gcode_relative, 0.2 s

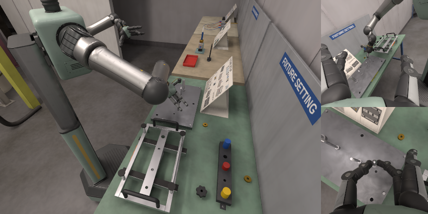R 521 -337 142, 55 -23 -81, -33 -94 4, 6, tips 0 -13 145, 23 83 144, 0 11 146, -23 86 142. L 441 90 429, -23 -96 -14, -87 27 -42, 126, tips 0 76 145, 23 -103 129, 0 -74 147, -23 -103 129. Base. Camera -30 -919 772, 43 62 -66, 81 -59 -2

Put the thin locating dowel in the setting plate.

T1 G91 G1 X-0.6 Y-0.4 Z-0.6 A0.0 B0.0 C0.0 S0.0
T2 G91 G1 X-0.5 Y-0.2 Z0.2
